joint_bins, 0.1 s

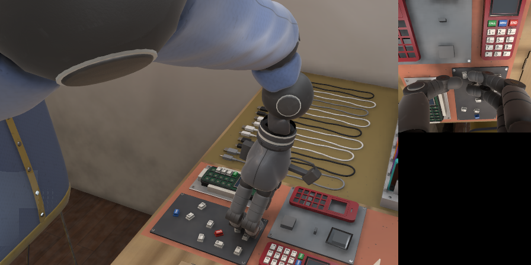R joints 122 6 -111 110 -61 32 -66, 575 151 13, -13 0 -99, -15 -99 3, 8, tips 0 -16 159, 15 15 160, -15 14 160. Torso joints 484. Camera 709 -463 573, -31 80 -52, 93 37 1

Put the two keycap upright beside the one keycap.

128 128 128 128 128 128 128 5 128 131 128 128 125 128 128 125 128 128
